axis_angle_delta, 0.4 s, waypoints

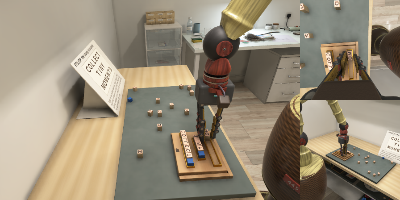R 385 -191 70, 0 0 -100, -93 37 0, 25. Camera 703 157 472, -30 -80 -53, -93 38 -5

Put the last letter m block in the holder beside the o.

position: 0.0 0.0 1.0; gripper: 2.3
